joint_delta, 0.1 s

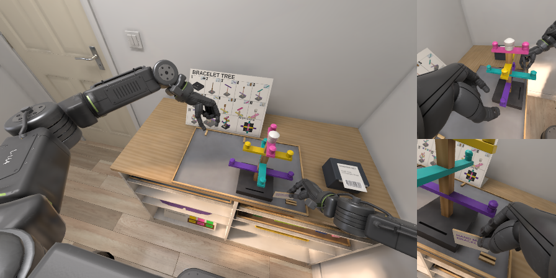R joints 67 67 -106 119 11 -32 107, 459 -195 103, 7 42 -91, 100 -3 6, 0, tips 11 32 105, 20 41 105, 4 43 105, -8 33 49, -18 34 44. L joints 76 48 -74 90 115 -63 -7, 522 118 297, -38 -32 -87, -64 77 0, 18, tips 13 -18 105, 13 -61 105, 5 -37 62, -8 -34 55, -18 -33 50. Torso joints 805. Base. Camera 130 20 674, 65 17 -74, 26 -97 0

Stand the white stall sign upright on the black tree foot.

R485419523526493392534501t503520492i498493496m501493497r499501499l500500500 L500500500500500500500501i500500500m500500500r500500500l500500500 B500500500
